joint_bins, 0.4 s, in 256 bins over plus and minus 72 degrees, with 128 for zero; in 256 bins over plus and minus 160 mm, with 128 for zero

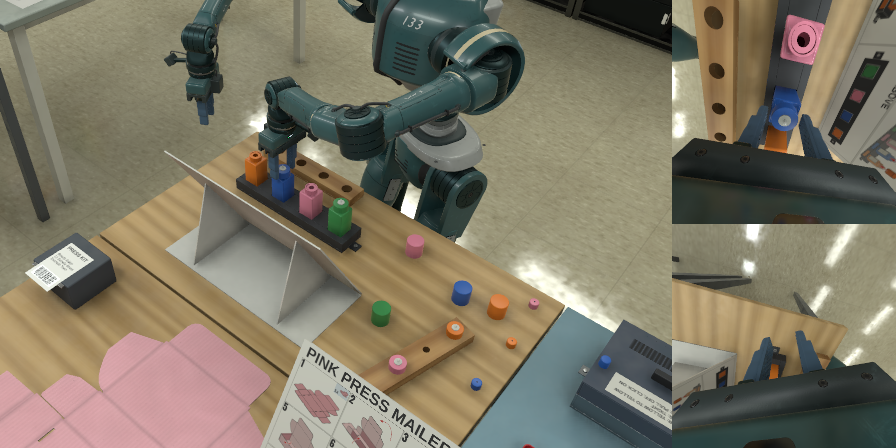R joints 91 50 -104 97 -90 76 86, 478 -253 996, 0 2 -100, -64 -77 -1, 33. L joints 87 10 -106 98 -96 75 21, 382 -24 962, 1 1 -100, 94 35 1, 45. Torso joints 499. Base. Camera 934 1147 2050, -37 -61 -70, -88 48 4

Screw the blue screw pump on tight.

128 128 128 128 128 128 128 76 128 128 128 128 128 128 136 2 128 128 128 128
